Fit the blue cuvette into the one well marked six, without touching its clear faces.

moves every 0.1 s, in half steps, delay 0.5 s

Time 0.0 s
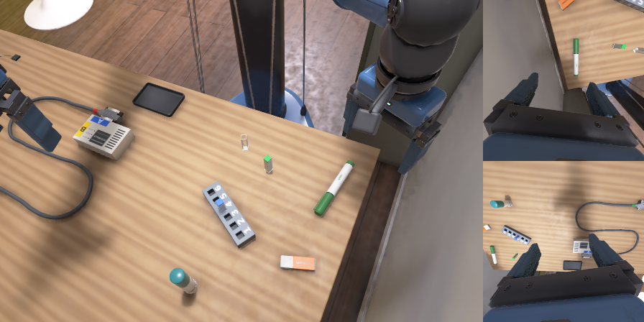C559 R413590322500600498403500524094e422557398 L543613325499600495437504577094e534580403

hold
L486502500497500505500
L463508498492502513500
L440514496487504520500
L424518497484504525500
L416520496480506528500
L412518497481506530486
L412518497481504532500
L414520494479504532487
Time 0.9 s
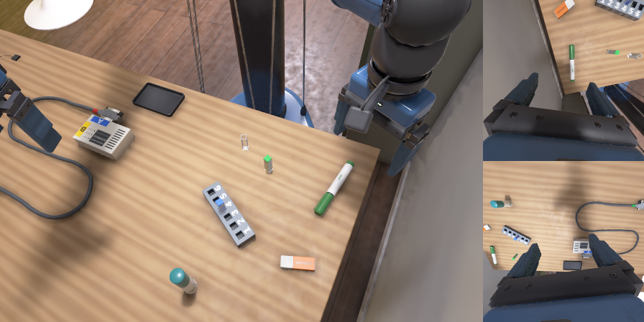C559 R413590322500600498403500524094e422557398 L535615324490599490437502578094e533580406

L414520494479504530500
L414520496479504530486
L416524496479506530500
L418526496479506530487
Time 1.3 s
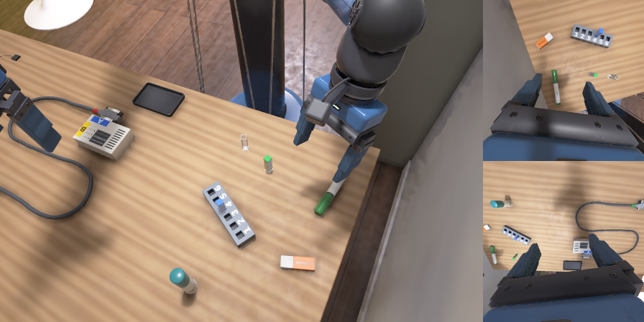C559 R413590322500600498403500524094e422557398 L519619323472593479440500580080e532582413

L422530495479504530500
L428536494479502530500
L444542495484502523500
L465546496490500512500
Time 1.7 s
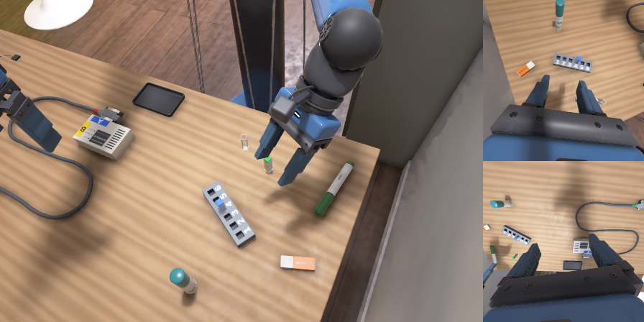C559 R413590322500600498403500524094e422557398 L498624322448578465443499582053e531583422

L479538495495500505500
L487524496
L495514495
L497508496
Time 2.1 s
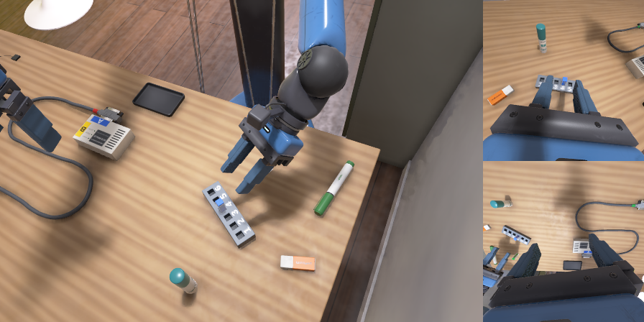C559 R413590322500600498403500524094e422557398 L483631321434562458445499584040e531583425

L498504500
hold
L500500500
hold
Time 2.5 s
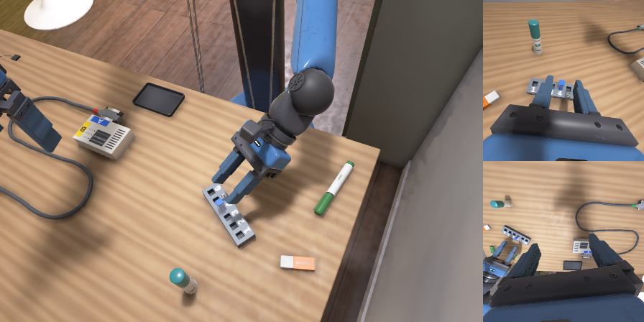C559 R413590322500600498403500524094e422557398 L479638320432558456446500584040e530583423

hold
L498500500
L495508497
L491518495
L488524492
L487526492500500500494
L488524492
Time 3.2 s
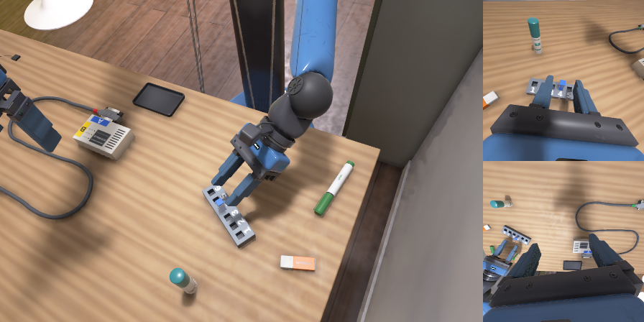C559 R413590322500600498403500524094e422557398 L479639320432558456446500584040e530583422

L491520493500500500486
L493514495
R500498502 L496510499
L498504500
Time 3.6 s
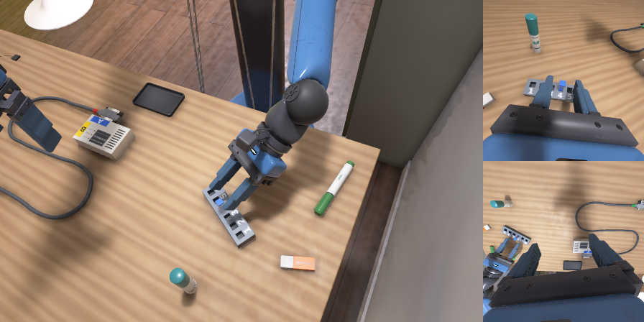C559 R413590322500600498403500524094e422557398 L476644318432558456446500584040e529582418

hold
L500500500500500500481
hold
hold
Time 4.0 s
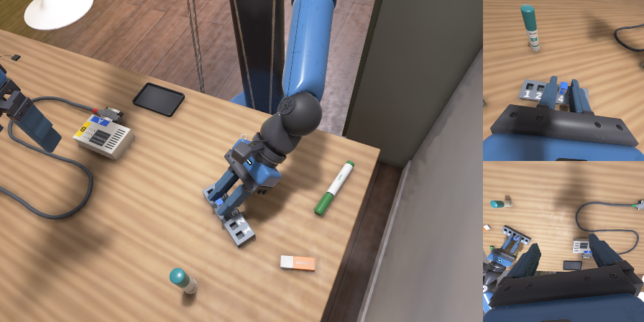C559 R413590322500600498403500524094e422557398 L474648317432558456446500584026e529582415

hold
hold
L500500500500500500504
hold
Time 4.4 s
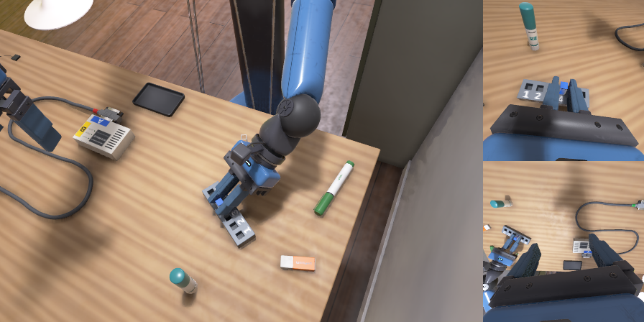C559 R413590322500600498403500524094e422557398 L474648317432558456446500584012e529582415

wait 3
L500488500
L500478500
L498468502
L495464509
L487470520
L479480532
L475492535
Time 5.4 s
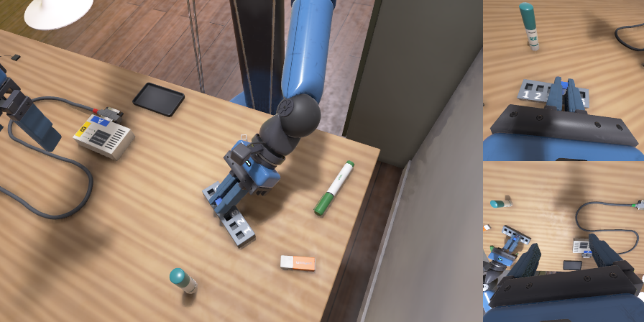C559 R413590322500600498403500524094e422557398 L474646317432558456446500584012e529582416

L479502532
L485508521
L494516511
L499514504
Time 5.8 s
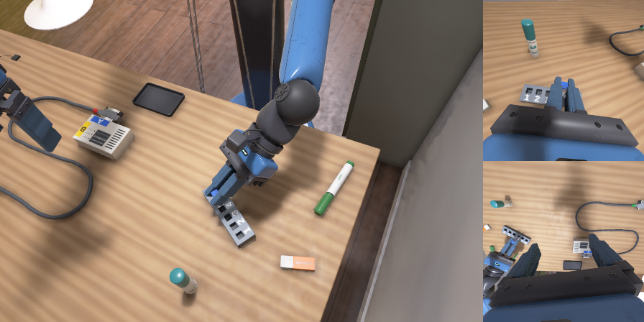C559 R413590322500600498403500524094e422557398 L473640319432559456446500584012e529583420

L500506500
L500502500
hold
L500500500
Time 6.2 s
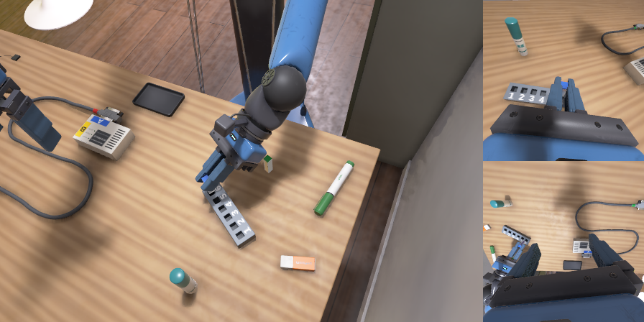C559 R413590322500600498403500524094e422557398 L468640326432558456446500584012e530583425

hold
hold
hold
hold
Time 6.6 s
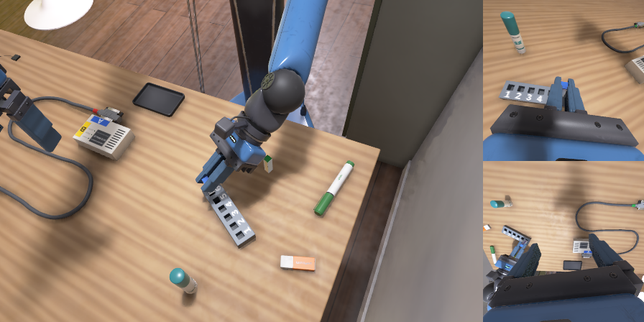C559 R413590322500600498403500524094e422557398 L468642326432558456446500584012e530583425

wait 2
L500502502
L500506502
L500506502
L500504500
L500504500
L500504500
L500504502
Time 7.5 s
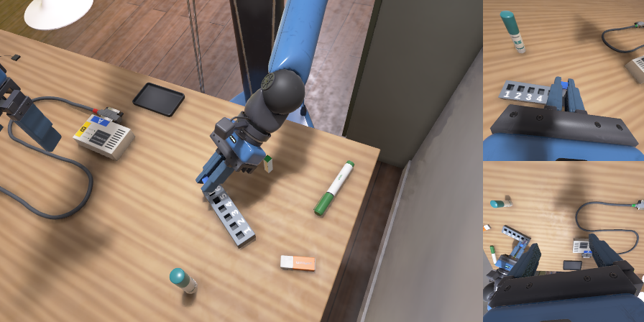C559 R413590322500600498403500524094e422557398 L468643326432558456446500584012e530583424

L500504502
L500506500
L500506500
L500508500
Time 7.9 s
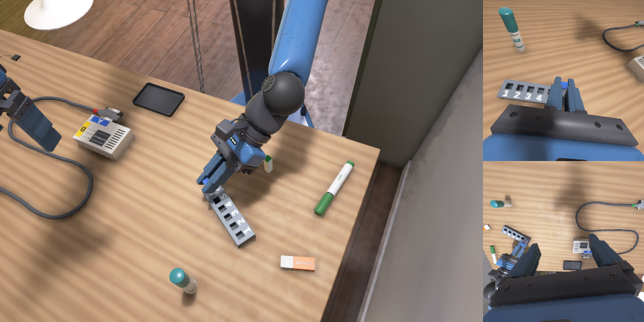C559 R413590322500600498403500524094e422557398 L468644326432558456446500584012e530583424

L500510500
L500510500
L502510500
L502508502
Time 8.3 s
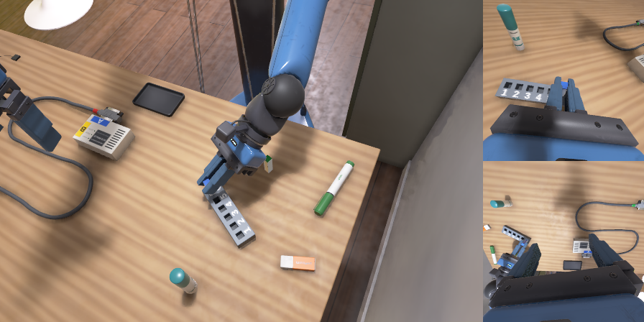C559 R413590322500600498403500524094e422557398 L468645326432558456446500584012e530583424

hold
hold
L500500500
hold
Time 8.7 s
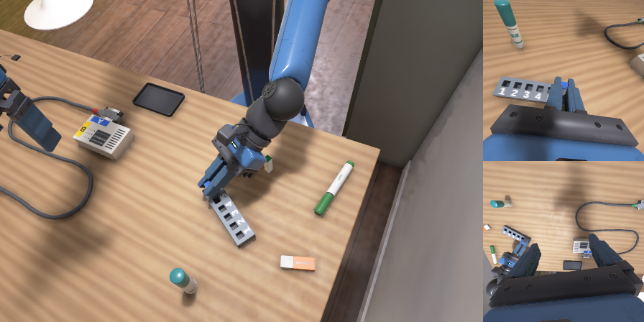C559 R413590322500600498403500524094e422557398 L468648326432558456446500584012e530583423

hold
hold
L500500500500500500515
hold
hold
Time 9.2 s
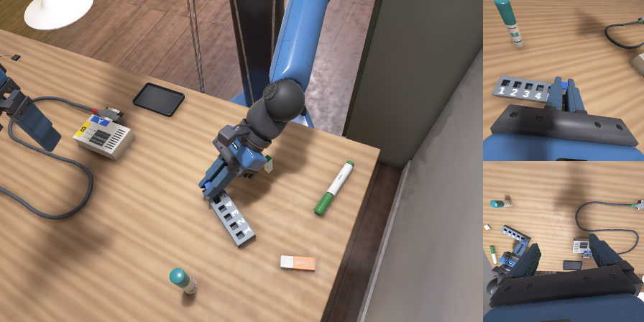C559 R413590322500600498403500524094e422557398 L468648326432558456446500584012e530583423

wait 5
L502494502500500500509
L509480507
L518464513500500500514
L526448520
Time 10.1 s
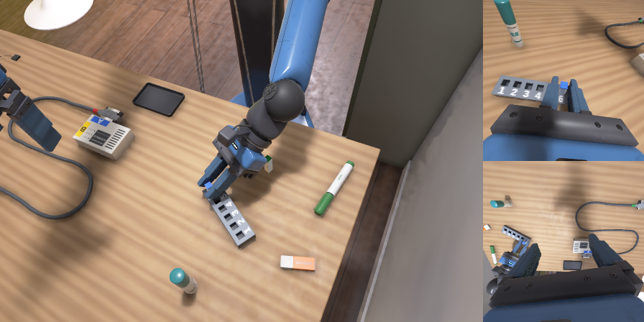C559 R413590322500600498403500524094e422557398 L468648326432558456446500584027e530583422

L530436521500500500525
L532430523
L532434521
L525448516
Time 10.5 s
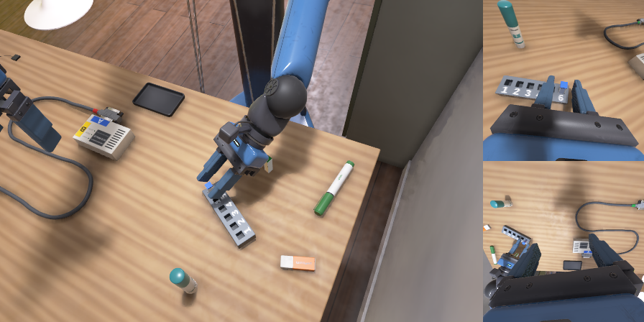C559 R413590322500600498403500524094e422557398 L470645327432558456446500584043e530583424

L516464511
L507484505
hold
hold
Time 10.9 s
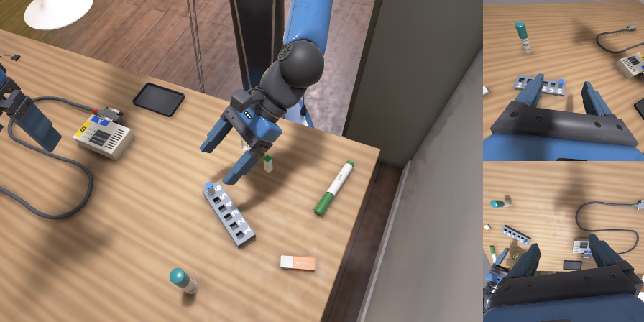C559 R413590322500600498403500524094e422557398 L477631332432558456446500584075e532583434

L500498500
L500498500
hold
hold
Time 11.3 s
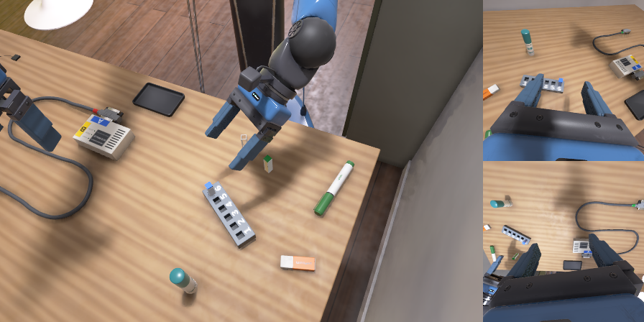C559 R413590322500600498403500524094e422557398 L480625334432558456446500584075e533582438

hold
hold
hold
hold
hold
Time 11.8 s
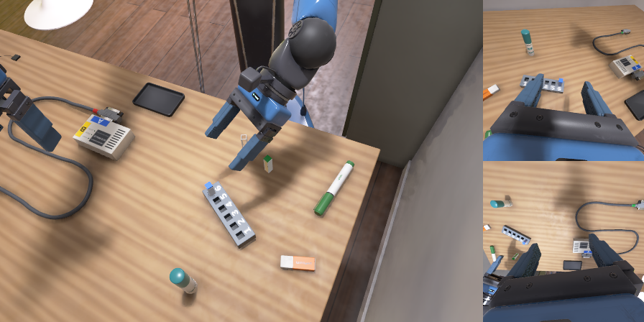C559 R413590322500600498403500524094e422557398 L480625334432558456446500584075e533582438

hold
hold
hold
hold
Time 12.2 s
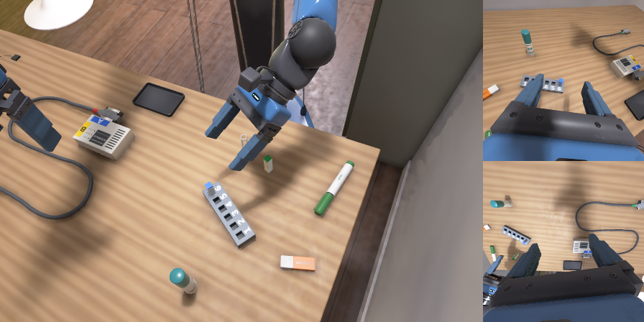C559 R413590322500600498403500524094e422557398 L480625334432558456446500584075e533582438

hold
hold
hold
hold
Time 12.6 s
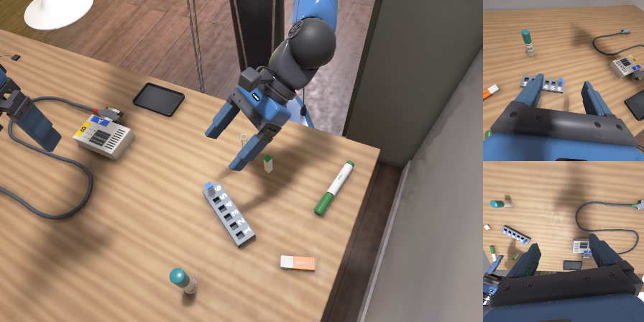C559 R413590322500600498403500524094e422557398 L480625334432558456446500584075e533582438

done
